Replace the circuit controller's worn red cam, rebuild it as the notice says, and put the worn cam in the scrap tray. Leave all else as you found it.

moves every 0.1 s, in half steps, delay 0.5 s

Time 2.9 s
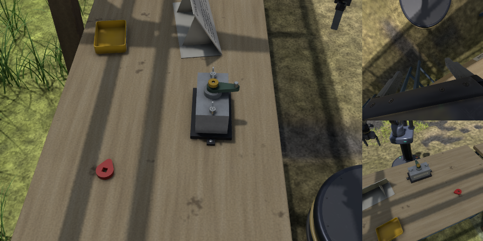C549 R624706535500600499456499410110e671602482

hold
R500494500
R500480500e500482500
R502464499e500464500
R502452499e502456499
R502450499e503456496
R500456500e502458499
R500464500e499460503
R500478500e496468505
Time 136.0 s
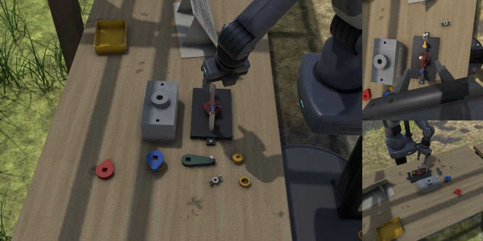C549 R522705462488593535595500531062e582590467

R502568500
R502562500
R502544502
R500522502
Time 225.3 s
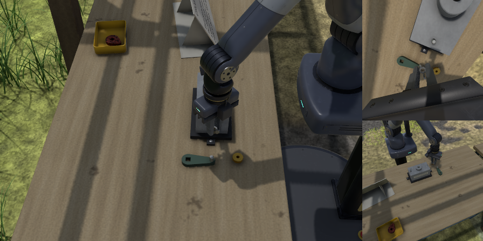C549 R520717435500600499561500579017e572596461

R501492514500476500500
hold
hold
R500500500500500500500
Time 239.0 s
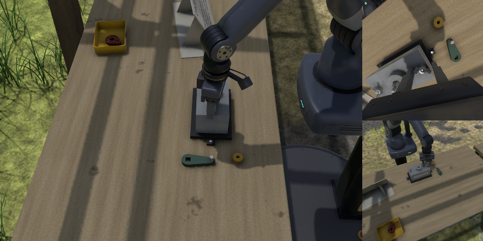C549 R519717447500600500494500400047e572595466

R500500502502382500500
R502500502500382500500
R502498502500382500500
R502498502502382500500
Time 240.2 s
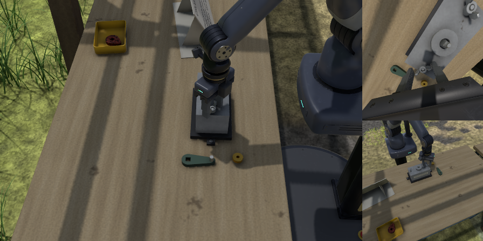C549 R519718447500600500540500592047e572595466

R502500502500498500465
hold
hold
R502498500500506502500
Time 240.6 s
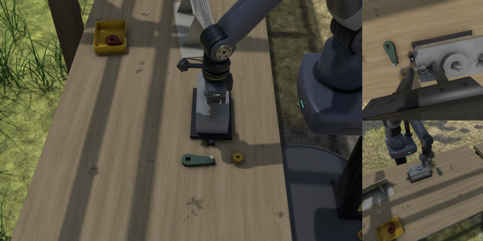C549 R519717447500600500488500599039e572595466

R502498500500530502500
R502498500500558500500
R502498500498588500500
R502498500498610500500
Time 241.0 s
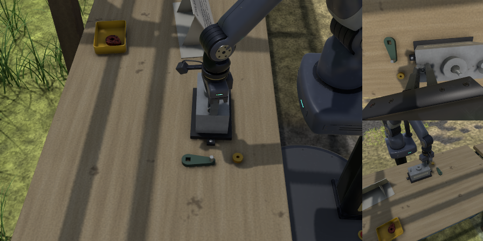C549 R519717447500600500485500599016e572595466

R502500500498618500500
R502500502498620500500
R502500502498618500500
R502500502498620500500
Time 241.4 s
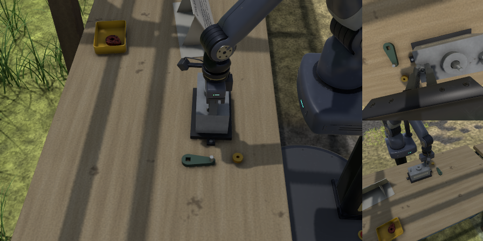C549 R519717447500600500515500599016e572595466

R502500502498620500500
R502500502498620500500
R502500502498618500500
R502500502500616500500
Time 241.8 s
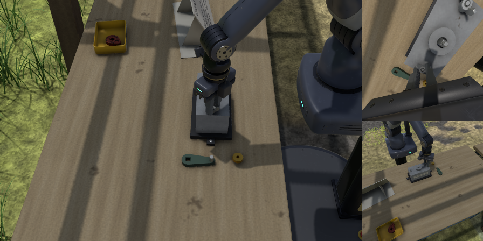C549 R519717447500600500586500551016e572595466

R502500502500620500500
R502500502498616500500
R502500502498616500500
R502500500498618500500
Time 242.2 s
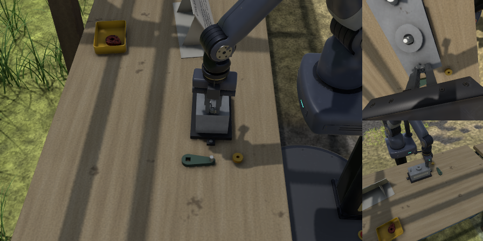C549 R519717447500600500589500455016e572595466

R502500500498620500500
R502500500498618500500
R502500500498618500500
R502500500498618500500
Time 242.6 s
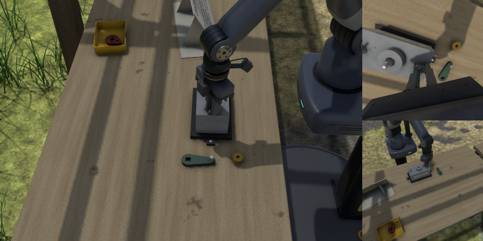C549 R519718447500600500521500402016e572595466

R502500500498620502500
R502500500498618502500
R502500500498616502500
R502500500498618500500
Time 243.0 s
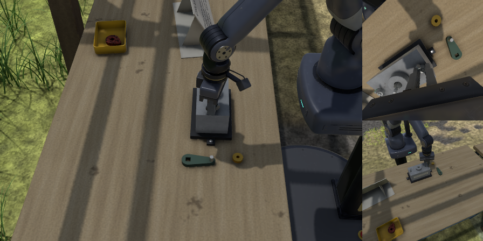C549 R519718447500600501437501422016e572595466

R502500500498620500500
R502500500498614502500
R502500500498598502500
R502500500498576500500
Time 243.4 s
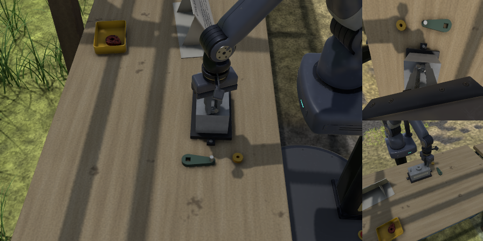C549 R519718447500600500400500500016e572595466

R502500500500540500500
R502500500500516500500
hold
hold
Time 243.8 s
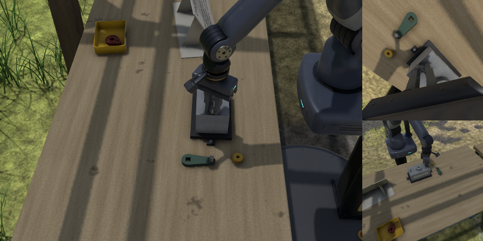C549 R519718447500600500428500569016e572595466

R502498502500500500500
hold
hold
hold
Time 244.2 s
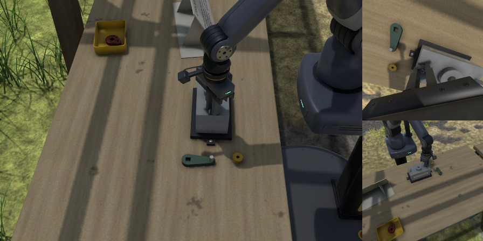C549 R519718447500600500449500586016e572595466

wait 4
R502498502500500500531
R502498502500496500500
R500500500500488500500
R500500500500466500500
R500498500500442500500
R502498502500416500500
R502500502500394500500
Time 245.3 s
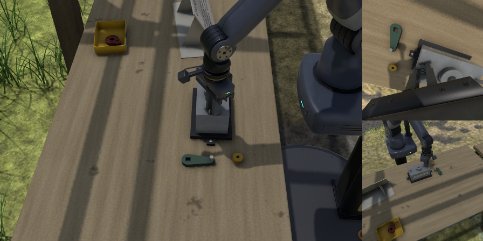C549 R520718447500600500448500586026e572595466

R502500502500384500500
R500498502502382500500
R500498502502382500500
R500498502500380500500
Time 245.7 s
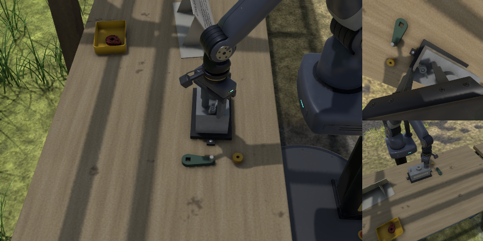C549 R519718447500600500417500556047e572595466

R502500502500382500500
R502500502500382500500
R502498500502380500500
R500498502502382500500
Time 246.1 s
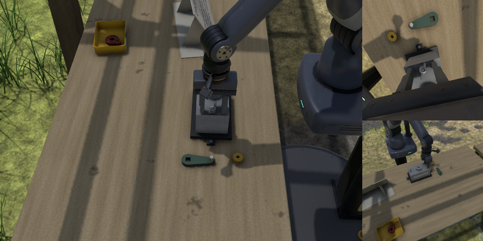C549 R519718447500600500402500483047e572595466

R500498502500384500500
R500500502500380500500
R502500502502382500500
R502500502502384500500
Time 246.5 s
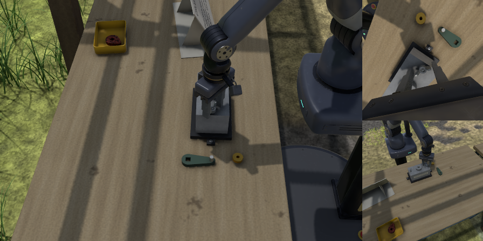C549 R520718447500600500452500412047e572595466

R502498500500382500500
R502498502500384500500
R500498502502382500500
R500498502502382500500
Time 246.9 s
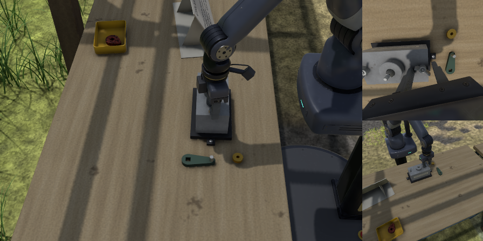C549 R519718447500600500548500412047e572595466

R502500500500382500500
R502500502500382500500
R500498502502384500500
R500498502502382500500
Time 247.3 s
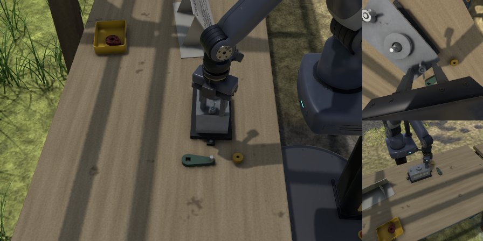C549 R519718447500600500598500482047e572595466

R502500502500382500500
R502500502500388500500
R502498502500404500500
R502498502500428500460
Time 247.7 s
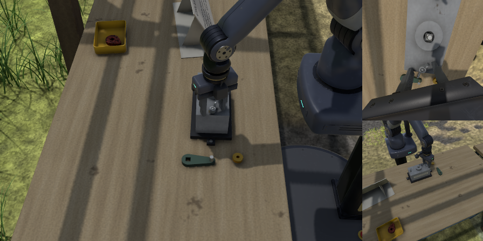C549 R519718447500600500582500557047e572595466

R500498502500460500460
R500498502500488500460
R502500502500500500467
R502500502
